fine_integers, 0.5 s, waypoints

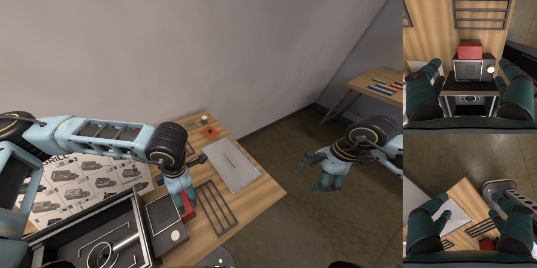R 353 -391 218, 0 1 -100, -99 12 0, 74, tips 19 -45 131, 19 45 131, -19 45 131, -19 -45 131. L 297 64 242, 0 1 -100, -87 -49 -1, 100, tips 19 58 131, 19 -58 131, -19 -57 131, -19 58 131. Base. Head 0 47. Camera 133 -3 670, 68 0 -73, 0 -100 0
35326,-39074,21822,-20775,23509,72,7442,1867,-4530,13118,1857,4532,13101,-1857,4481,13077,-1857,-4479,13116,29724,6411,24200,-27002,15831,135,9951,1863,5797,13106,1857,-5774,13106,-1857,-5748,13123,-1857,5776,13088,0,0,0,8,8198

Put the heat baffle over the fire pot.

35301,-38906,21904,-20751,23516,26,7426,1866,-4512,13119,1857,4506,13101,-1857,4508,13077,-1857,-4501,13115,29706,6677,24182,-27012,15835,122,9909,1862,5850,13101,1857,-5757,13109,-1857,-5733,13126,-1857,5872,13080,-1924,8169,880,5,8198
